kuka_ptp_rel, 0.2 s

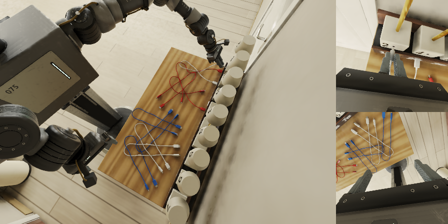R joints 124 6 -101 102 -75 32 -172, 456 -31 1210, 0 0 -100, 0 -100 0, 110. L joints 74 85 -110 76 -15 0 -79, 489 754 937, 62 18 -76, 27 -96 0, 11. Torso joints 825. Camera 668 110 1728, -26 23 -94, 74 67 -4

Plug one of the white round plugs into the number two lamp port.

R: PTP_REL {A1 -0.01, A2 -0.03, A3 -0.02, A4 -0.06, A5 0.00, A6 0.01, A7 -0.03}
L: PTP_REL {A1 0.02, A2 -0.68, A3 0.16, A4 -1.12, A5 -0.24, A6 0.52, A7 0.05}
L: GRIP(0.0)
